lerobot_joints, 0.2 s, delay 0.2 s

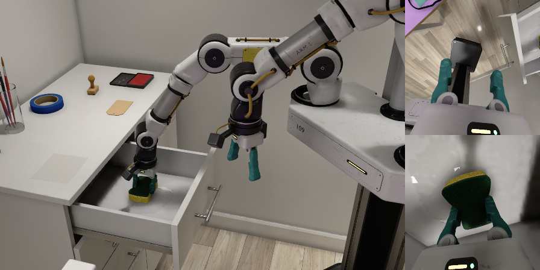R joints 33 80 5 68 -14 26 -66, 486 -429 710, 9 -8 -99, 71 -70 12, 38. L joints -29 19 0 109 0 52 28, 402 -8 1020, 0 0 -100, 0 -100 0, 72. Torso joints 684. Camera 854 657 1574, -40 -76 -51, -88 47 -1
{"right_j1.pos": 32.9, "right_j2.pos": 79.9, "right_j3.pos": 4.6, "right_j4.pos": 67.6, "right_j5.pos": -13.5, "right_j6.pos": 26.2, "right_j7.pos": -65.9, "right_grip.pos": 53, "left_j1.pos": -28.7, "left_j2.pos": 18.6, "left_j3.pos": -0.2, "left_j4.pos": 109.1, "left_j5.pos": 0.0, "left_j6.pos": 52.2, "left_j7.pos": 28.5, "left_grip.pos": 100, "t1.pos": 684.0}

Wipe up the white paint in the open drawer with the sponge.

{"right_j1.pos": 33.1, "right_j2.pos": 75.8, "right_j3.pos": 3.4, "right_j4.pos": 77.5, "right_j5.pos": -14.0, "right_j6.pos": 20.6, "right_j7.pos": -65.0, "right_grip.pos": 50, "left_j1.pos": -28.7, "left_j2.pos": 18.6, "left_j3.pos": -0.2, "left_j4.pos": 109.2, "left_j5.pos": 0.0, "left_j6.pos": 52.2, "left_j7.pos": 28.5, "left_grip.pos": 100, "t1.pos": 683.9}
